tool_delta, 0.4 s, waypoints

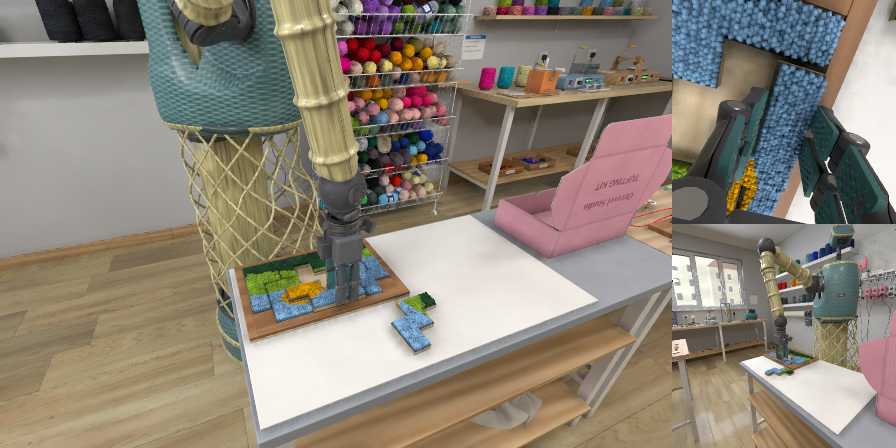R 11 484 552, 0 100 0, 37 -1 -93, 38. Camera 537, 0 51 86, 100 1 0

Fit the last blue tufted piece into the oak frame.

R500501508501500500488
